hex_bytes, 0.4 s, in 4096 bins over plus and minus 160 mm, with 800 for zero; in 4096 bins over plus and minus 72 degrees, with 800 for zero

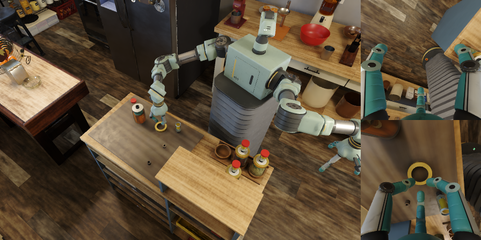R -133 1134 888, 0 100 0, 100 0 5, 28, tips 0 -22 147, 19 11 147, -19 10 146. L 661 940 498, 0 100 0, -91 0 -42, 142, tips 0 82 147, 71 -41 147, -71 -41 147. Base. Camera 1221, -1 79 62, 100 1 0

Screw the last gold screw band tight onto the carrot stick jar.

8067E989C7FC801809CE1800800800800800800800800800800800800800800800000800800800800800800800800800800800800
